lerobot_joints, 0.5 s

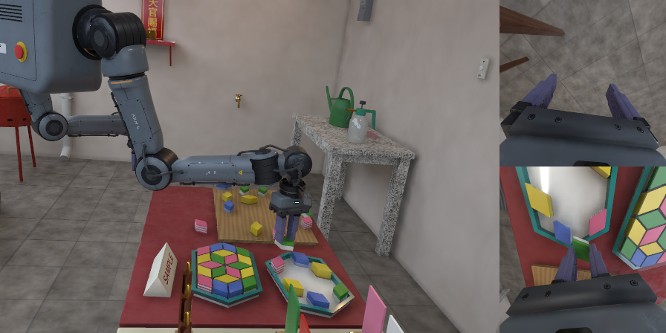R joints 9 10 64 93 -13 -107 -114, 266 -646 841, 0 1 -100, -88 48 0, 26. L joints 13 -3 -14 80 5 -94 9, 497 139 763, 0 0 -100, 0 100 0, 94. Torso joints 461. Base. Camera -658 -1090 1340, 81 51 -30, 56 -82 11
{"right_j1.pos": 8.8, "right_j2.pos": 10.0, "right_j3.pos": 64.4, "right_j4.pos": 93.1, "right_j5.pos": -12.9, "right_j6.pos": -106.6, "right_j7.pos": -113.6, "right_grip.pos": 28, "left_j1.pos": 12.8, "left_j2.pos": -2.9, "left_j3.pos": -14.1, "left_j4.pos": 80.4, "left_j5.pos": 5.5, "left_j6.pos": -93.5, "left_j7.pos": 8.9, "left_grip.pos": 100, "t1.pos": 461.0, "forward.pos": 0.0, "left.pos": 0.0, "turn_left.pos": 0.0}

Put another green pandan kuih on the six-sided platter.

{"right_j1.pos": 8.6, "right_j2.pos": 17.2, "right_j3.pos": 70.7, "right_j4.pos": 83.9, "right_j5.pos": -11.1, "right_j6.pos": -103.2, "right_j7.pos": -112.6, "right_grip.pos": 25, "left_j1.pos": 12.8, "left_j2.pos": -2.9, "left_j3.pos": -14.1, "left_j4.pos": 80.4, "left_j5.pos": 5.5, "left_j6.pos": -93.5, "left_j7.pos": 8.9, "left_grip.pos": 100, "t1.pos": 461.0, "forward.pos": 0.0, "left.pos": 0.0, "turn_left.pos": 0.0}
